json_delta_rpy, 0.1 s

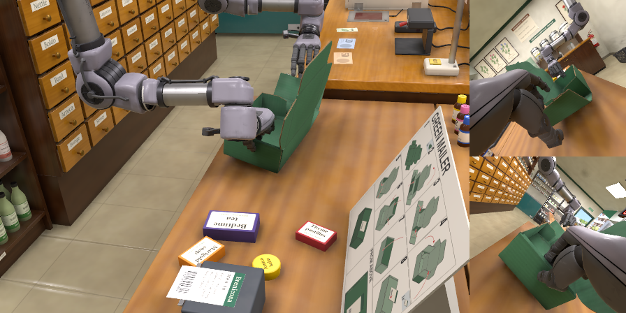R 359 -41 920, 1 42 -91, 2 91 42, 5, tips 15 26 124, 21 48 125, 5 45 124, -12 43 55, -28 40 51. L 423 299 967, 0 -52 -85, -1 85 -52, 60, tips 15 -2 123, 25 -97 125, 5 -56 109, -11 -40 66, -27 -38 60. Base. Camera 622 -1111 1504, -25 83 -49, 97 25 -6

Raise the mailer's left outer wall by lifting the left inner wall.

{"right": {"grip": 0.00}, "left": {"grip": 1.00, "thumb": {"thumb_x": -0.1, "thumb_y": 1.0, "thumb_z": -0.4}, "index": {"index_x": -0.2, "index_y": -1.7, "index_z": -0.2}, "middle": {"middle_x": 0.0, "middle_y": -4.9, "middle_z": 0.2}}}
